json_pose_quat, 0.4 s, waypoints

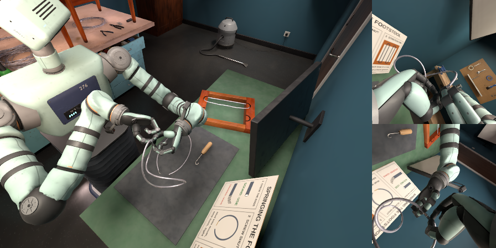R 476 8 404, 89 -37 -26, 38 92 -3, 0, tips 14 30 92, 16 42 92, 6 37 59. L 465 4 376, -62 -77 15, -72 63 29, 0, tips 15 -32 91, 16 -42 92, 6 -38 53. Base. Camera 725 -188 834, -37 54 -76, 82 57 1
{"right": {"position": [0.476, 0.008, 0.404], "rotation": [0.595, 0.145, 0.780, -0.129], "gripper": 0.000, "thumb": [0.014, 0.030, 0.092], "index": [0.016, 0.042, 0.092], "middle": [0.006, 0.037, 0.059]}, "left": {"position": [0.465, 0.004, 0.376], "rotation": [0.724, 0.366, -0.540, 0.223], "gripper": 0.000, "thumb": [0.015, -0.032, 0.091], "index": [0.016, -0.042, 0.092], "middle": [0.006, -0.038, 0.053]}, "base": [0.000, 0.000, 0.000]}

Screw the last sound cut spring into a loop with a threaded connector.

{"right": {"position": [0.480, 0.009, 0.404], "rotation": [0.623, 0.140, 0.752, -0.162], "thumb": [0.015, 0.038, 0.087], "index": [0.017, 0.037, 0.089], "middle": [0.006, 0.037, 0.058]}, "left": {"position": [0.473, 0.002, 0.376], "rotation": [0.701, 0.363, -0.538, 0.295], "thumb": [0.020, -0.055, 0.067], "index": [0.020, -0.025, 0.080]}}
